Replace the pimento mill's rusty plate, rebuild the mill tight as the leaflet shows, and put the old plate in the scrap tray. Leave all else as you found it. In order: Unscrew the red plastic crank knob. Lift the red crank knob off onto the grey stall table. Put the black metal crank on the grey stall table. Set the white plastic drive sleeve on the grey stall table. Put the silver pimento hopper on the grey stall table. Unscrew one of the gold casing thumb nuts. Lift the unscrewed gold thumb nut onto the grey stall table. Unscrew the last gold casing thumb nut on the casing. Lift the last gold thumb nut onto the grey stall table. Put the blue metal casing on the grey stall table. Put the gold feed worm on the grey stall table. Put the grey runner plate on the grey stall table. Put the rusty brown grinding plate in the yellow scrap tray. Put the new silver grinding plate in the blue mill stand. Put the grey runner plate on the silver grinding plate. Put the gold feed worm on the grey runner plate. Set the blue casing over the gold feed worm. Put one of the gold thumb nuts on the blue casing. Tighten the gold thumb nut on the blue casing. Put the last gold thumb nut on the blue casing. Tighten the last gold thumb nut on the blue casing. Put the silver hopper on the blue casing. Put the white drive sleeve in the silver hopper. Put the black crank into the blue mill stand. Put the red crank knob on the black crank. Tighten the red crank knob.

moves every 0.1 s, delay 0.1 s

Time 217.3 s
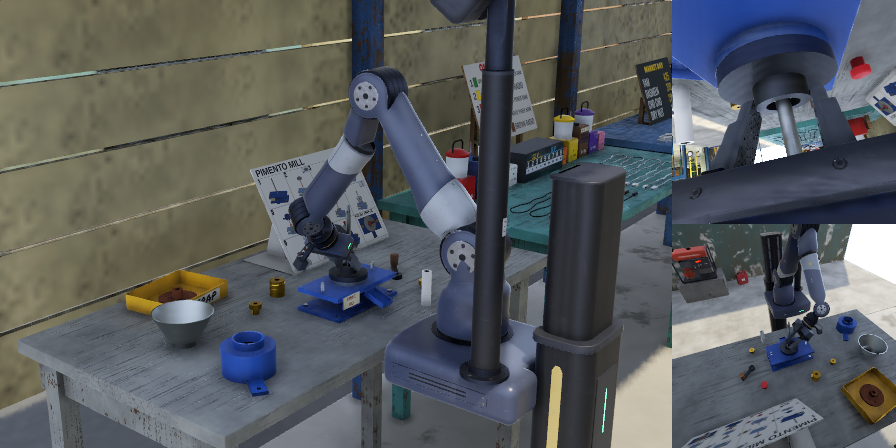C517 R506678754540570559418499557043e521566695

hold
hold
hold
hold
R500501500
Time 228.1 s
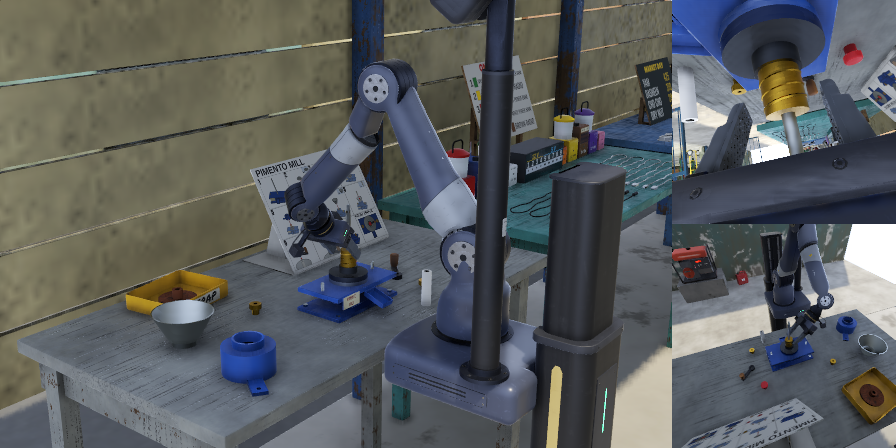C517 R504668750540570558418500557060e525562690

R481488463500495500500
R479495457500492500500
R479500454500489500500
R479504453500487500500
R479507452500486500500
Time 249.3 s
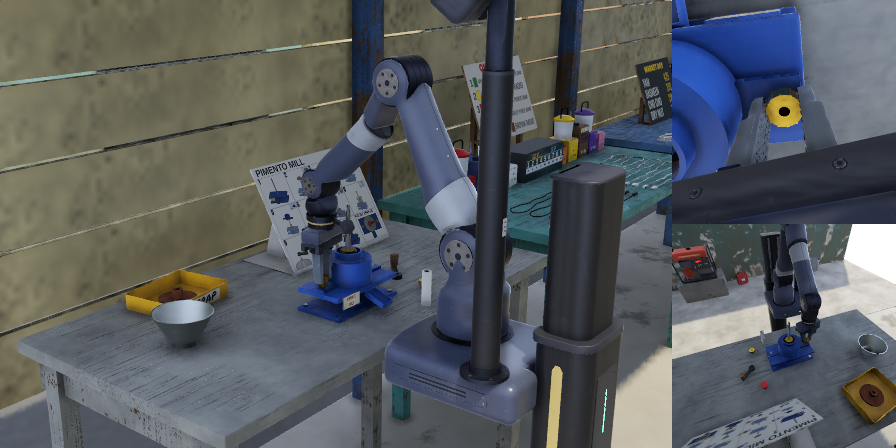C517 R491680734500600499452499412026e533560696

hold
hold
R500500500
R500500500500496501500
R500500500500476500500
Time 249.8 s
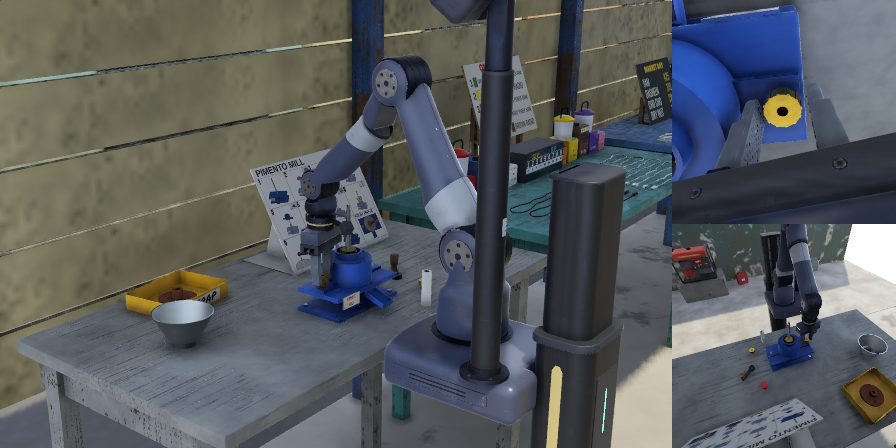C517 R490680734501600500452500412037e532560696

R501501500500454500500
R500501500500444500500
R501500500500443500500
R500500500500442500500
R501500500500441500500
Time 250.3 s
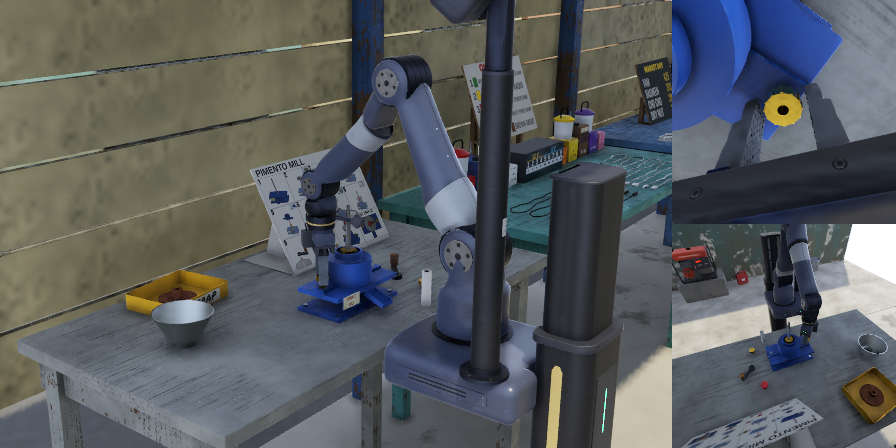C517 R490680734500600500528500404037e533560696

R500501500500441500500
R500501500500442499500
R501501500499442499500
R501500500499442500500
R500500500500442500500
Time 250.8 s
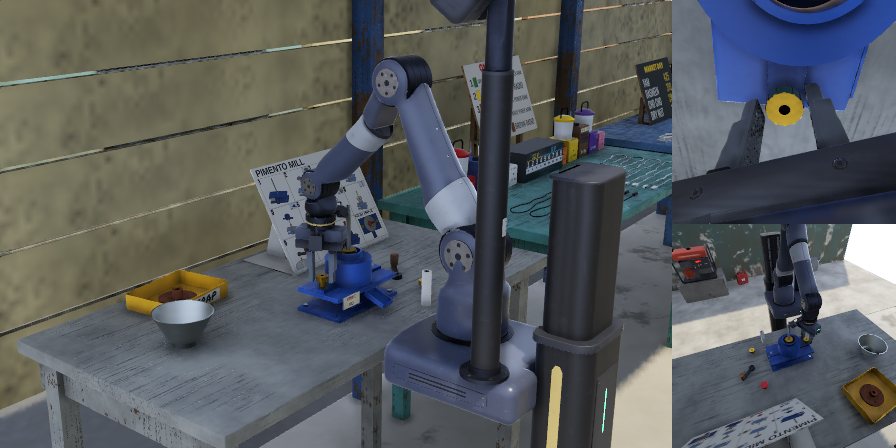C517 R490680734500600500598500482037e533560696

R500501500500442500500
R501501500500442500500
R501500500500442500500
R500500500500442499500
R500501500500443499500
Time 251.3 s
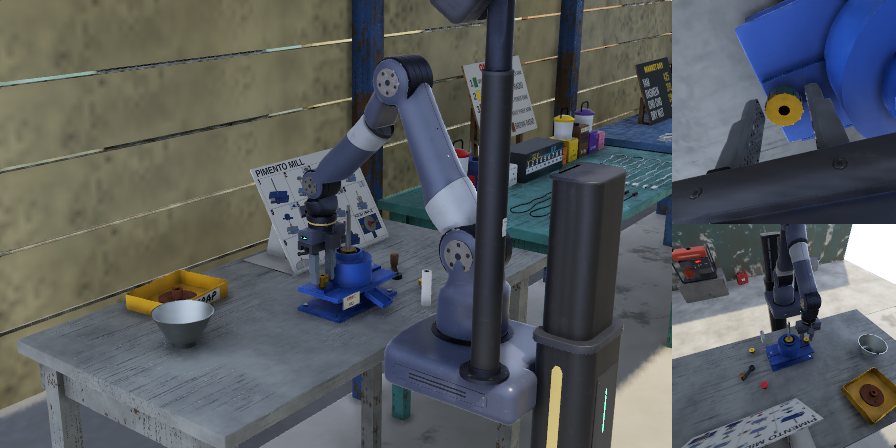C517 R490680734500600500560500580037e533560695

R500501500500442500500
R501500500500442500500
R501500500500442500500
R501501499500446499463
R500501500500466499500
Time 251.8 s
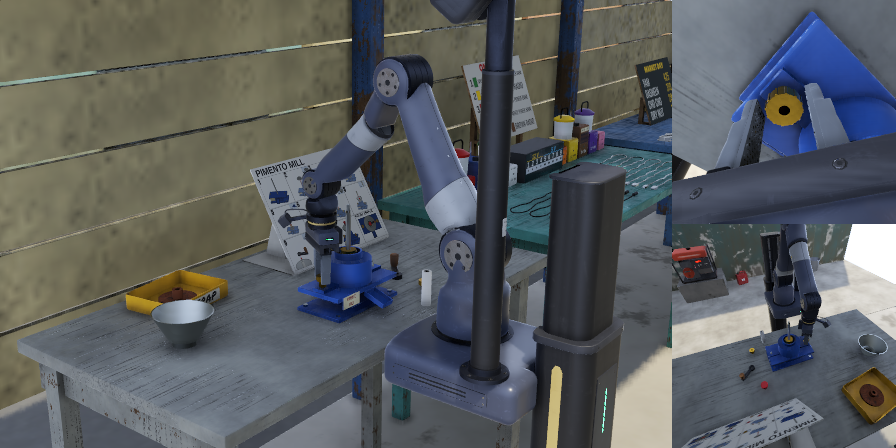C517 R490680734500600500457500590037e533560695

R500501500500488500500
hold
R501501500500504500500
R501501500500525500500
R501501500500546500500
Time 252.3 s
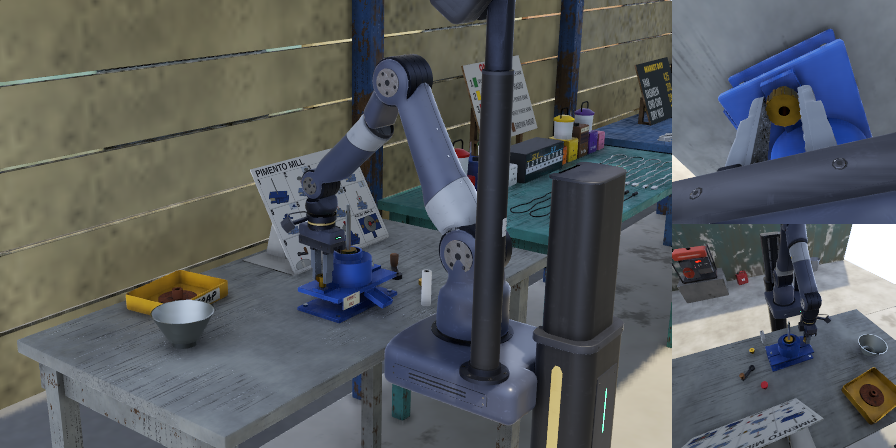C517 R490680734500600500434500575026e533560696

R501501500500557500500
R501501499500558501500
R501501499500559501500
R501501499500558500500
R501501499500558500500
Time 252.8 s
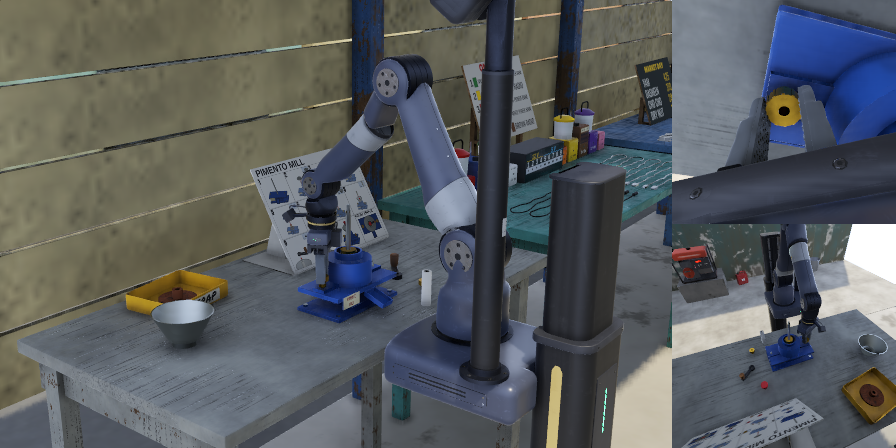C517 R490680734500600500527500596026e533560696

R501501499500557500500
R501501499500557500500
R501501499501558500500
R501501499501559500500
R500501499500558500500
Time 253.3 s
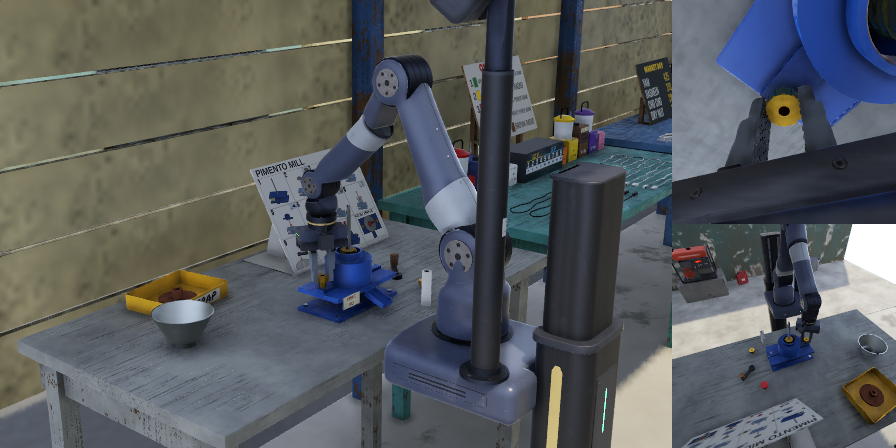C517 R490680734500600500598500520026e533560696

R500501499500558500500
R500501499500558500500
R500501499500559501500
R500501499501558501500
R500501499501557500500
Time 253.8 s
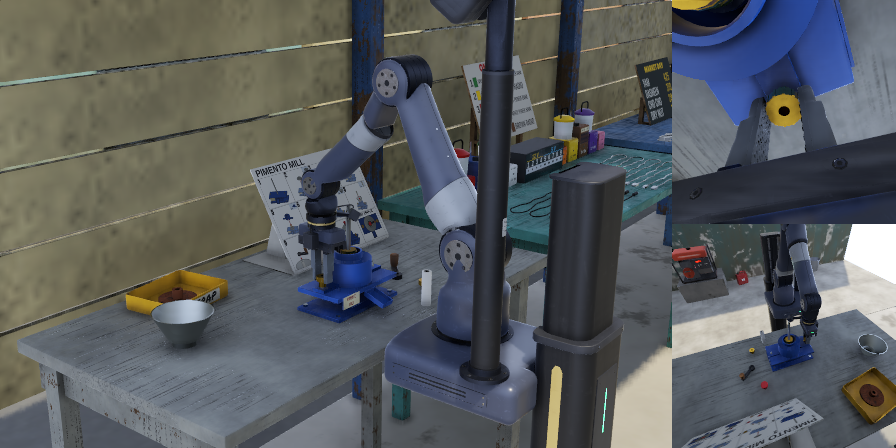C517 R491680734500600500562500421026e533560696

R500501499501558500500
R500501499501558500500
R500501499501555500500
R500501499501534500500
R500501500501512500500
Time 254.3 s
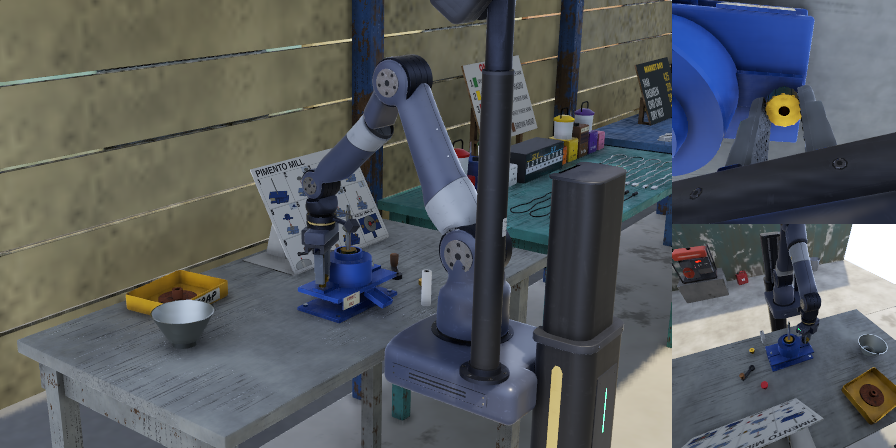C517 R491680734500600499461499408026e533560696

hold
hold
R500501500501500500511
hold
hold
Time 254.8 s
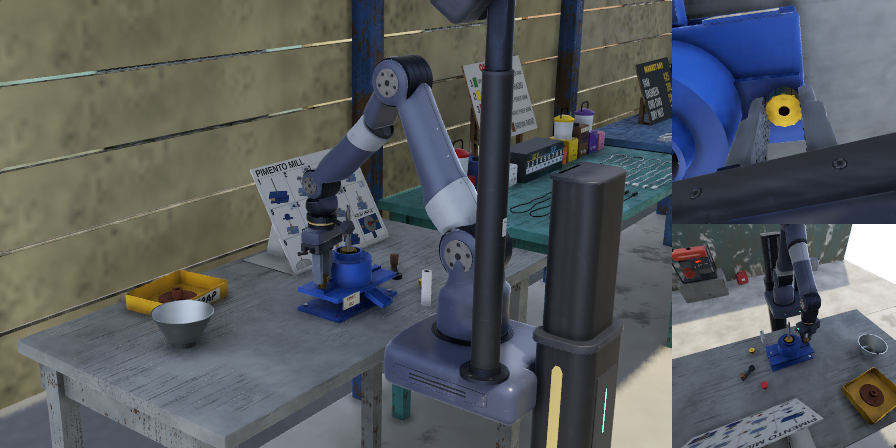C517 R490680734500600499451499413031e533560696

hold
R500500500500487500500
R500500500500464500500
R500500500500448500500
R501501500500443500500
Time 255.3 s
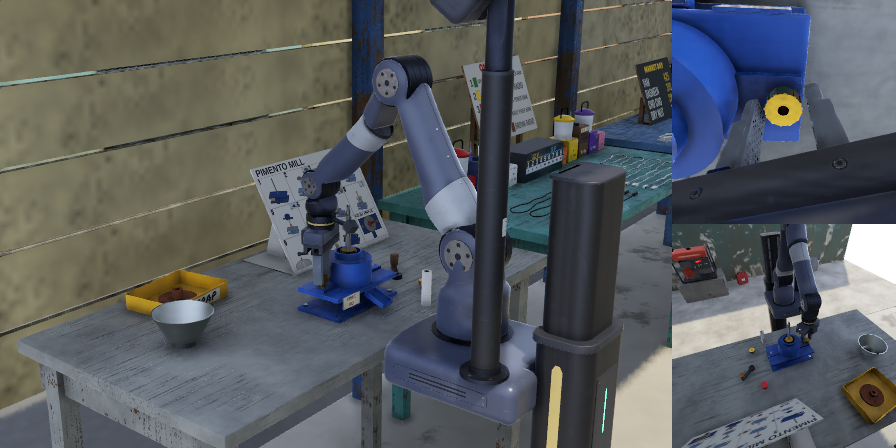C517 R490680734500600500475500403037e533560696

R501501500500441500500
R500501500500442499500
R500500500500442499500
R500501500499442500500
R501501500499441500500
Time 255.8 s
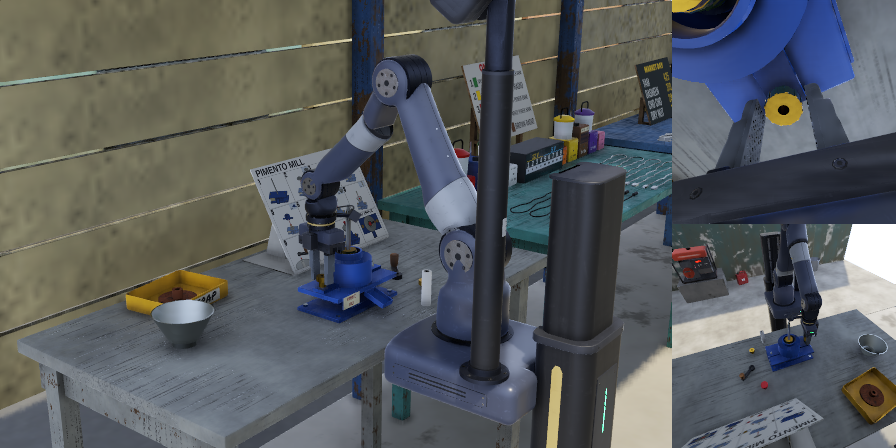C517 R490680734501600500574500433037e533560696

R501501500500442500500
R500500500500443500500
R500500500500442500500
R500501500500442500500
R501501500500442499500
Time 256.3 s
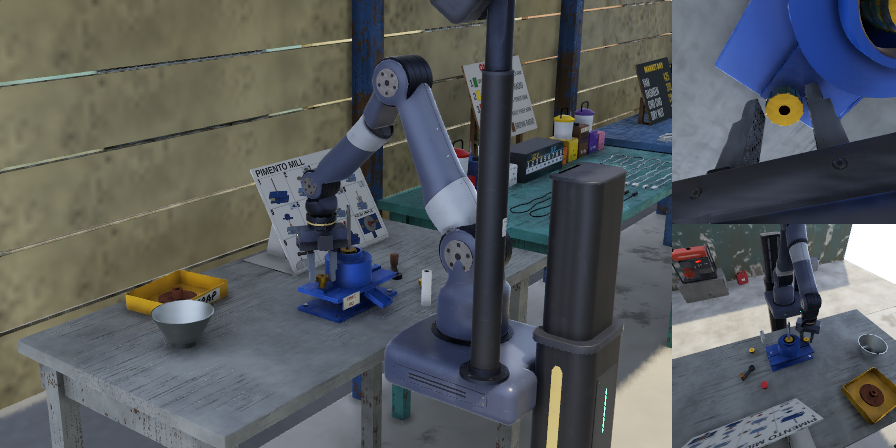C517 R490680734500600500593500536037e533560696

R501501499500443499500
R500500499500442500500
R500500500499442500500
R501501500499441499500
R500501500500441500500
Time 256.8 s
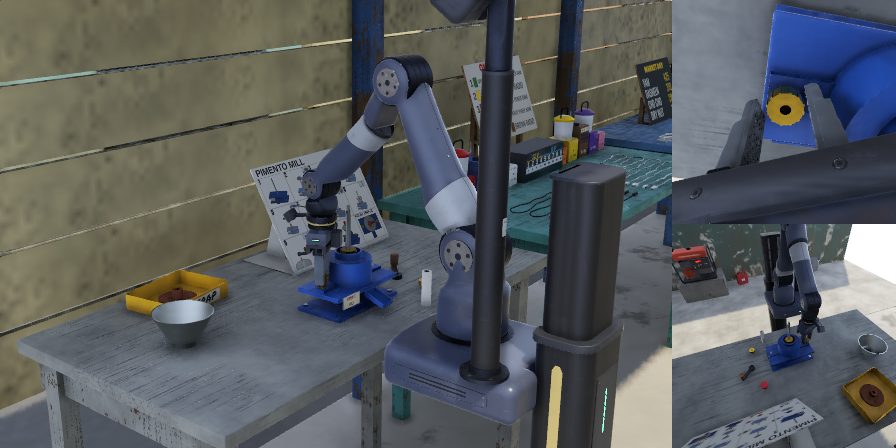C517 R490680734500600500511500599037e533560696

R500500500500441500500
R501500500500455500463
R500501500500479500500
hold
R501501500500500500500
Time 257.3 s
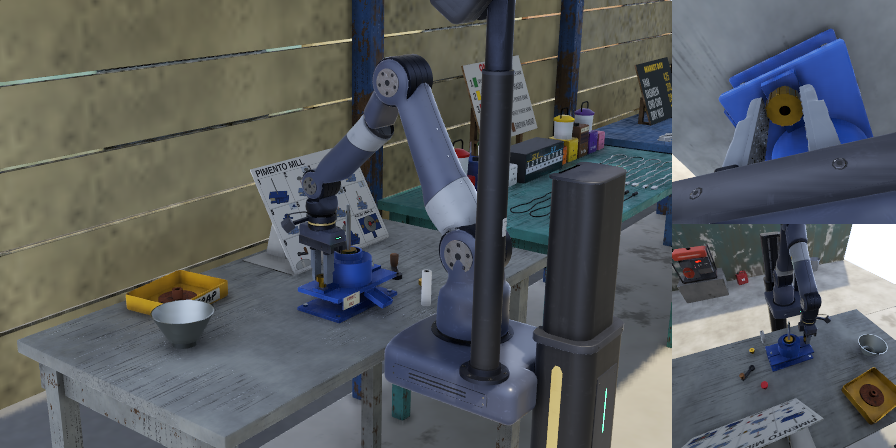C517 R490680734500600500432500573028e533560696

hold
hold
R501501500500513500500
R501501500500536500500
R501501500500552500500
R501501499500558500500
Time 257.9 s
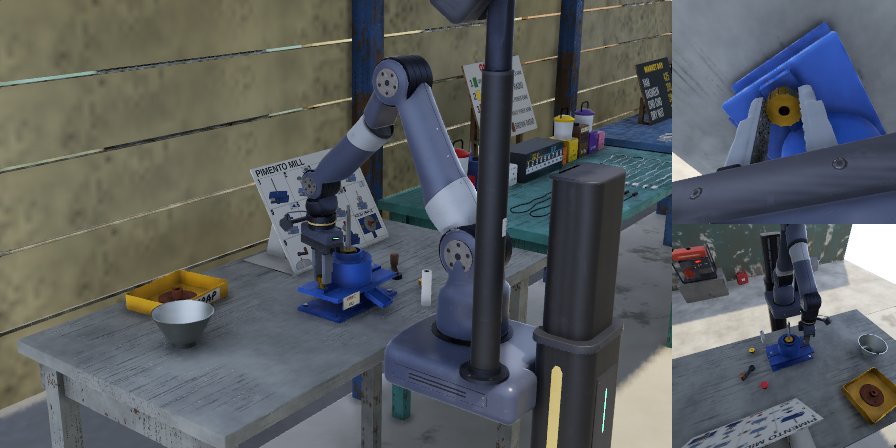C517 R490680734500600500452500588027e533560696

R501501499500559500500
R501501499500559500500
R501501499501558500500
R501501499501558500500
R501501499501559500500
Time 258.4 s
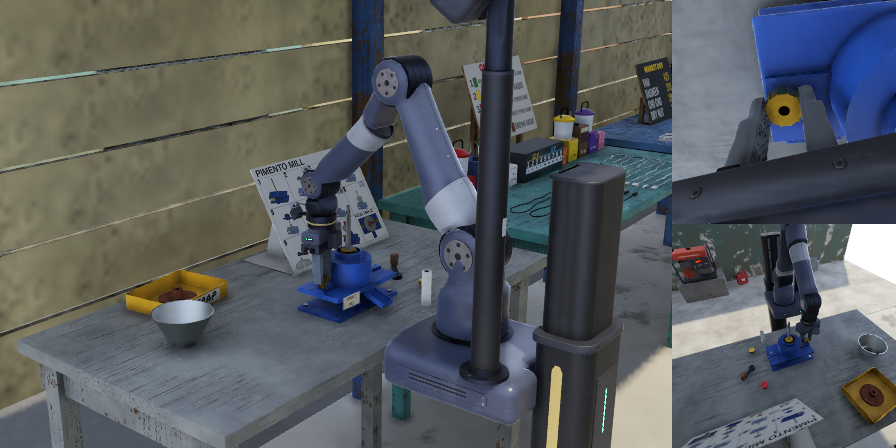C517 R490680734500600500556500583027e533560696

R501501499501559500500
R501501499501558500500
R501501499501558500500
R500501499501559500500
R500501499501559500500
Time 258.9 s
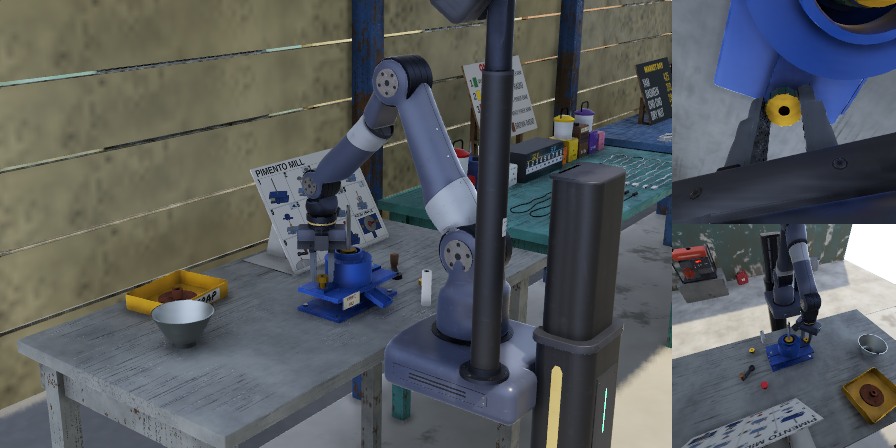C517 R490680734500600500599500488027e533560696

R500501499500558500500
R500501499500558500500
R500501499501558500500
R500501499500558500500
R500501499500559500500
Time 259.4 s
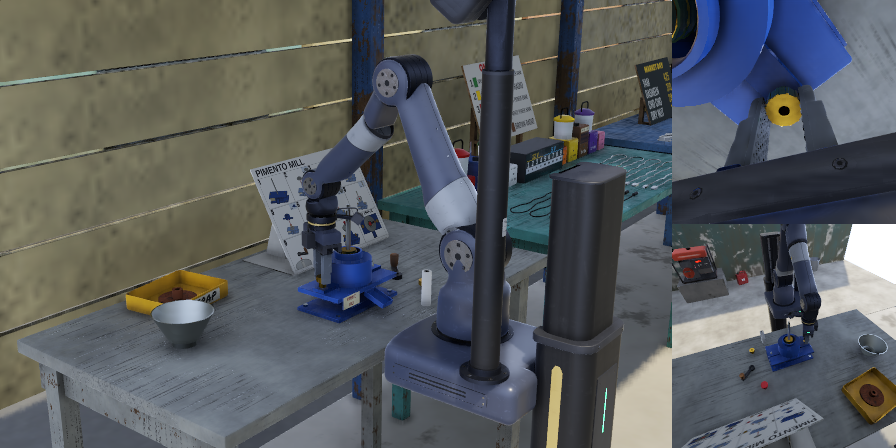C517 R491680734500600500534500406027e533560696

R500501499501559500500
R500501499500546500500
R500501499500522500500
hold
hold
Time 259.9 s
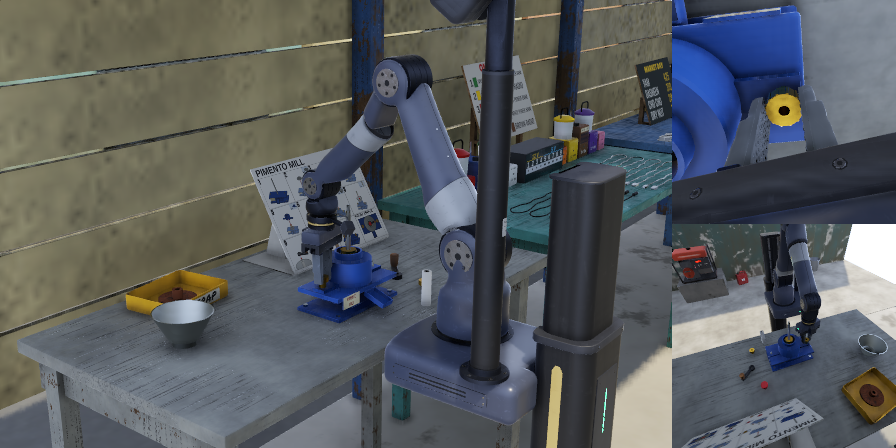C517 R490680734500600500452499413027e533560696

R500501499500499500510
hold
hold
hold
R500500501500496500500
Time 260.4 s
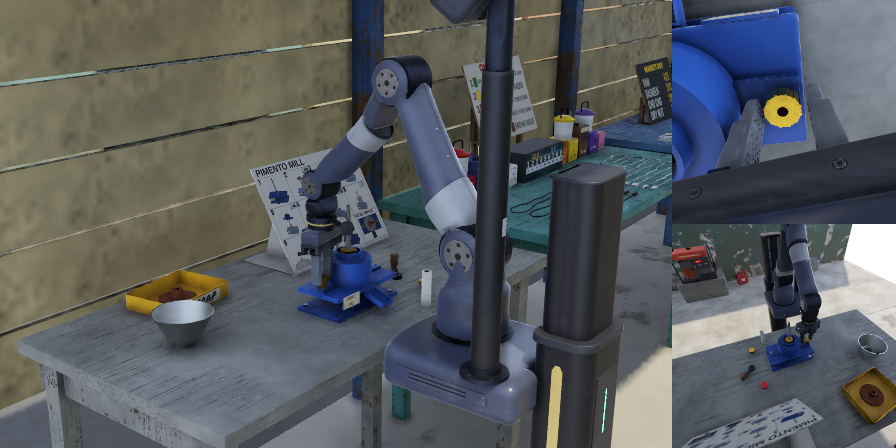C517 R490680733500600499452499413037e533560696

R500500501500476500500
R501501500500454500500
R501501500500444500500
R500500500500442500500
R500500500500442500500
